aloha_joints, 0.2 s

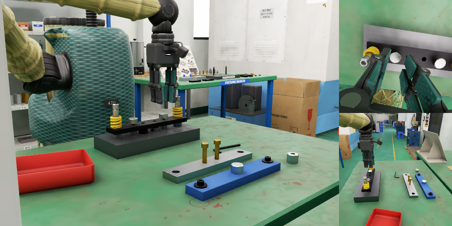R joints 126 33 73 118 -63 -80 -98, 578 -21 981, 0 0 -100, -8 -100 0, 29. Torso joints 476. Base. Camera 1379 -571 1125, -80 57 -19, 58 81 0
[2.193, 0.583, 1.269, 2.064, -1.091, -1.395, -1.702, 0.26, 0.476, 0.000, 0.000, 0.000]

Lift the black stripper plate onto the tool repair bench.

[2.250, 0.591, 1.259, 2.043, -1.036, -1.415, -1.537, 0.55, 0.476, 0.000, 0.000, 0.000]
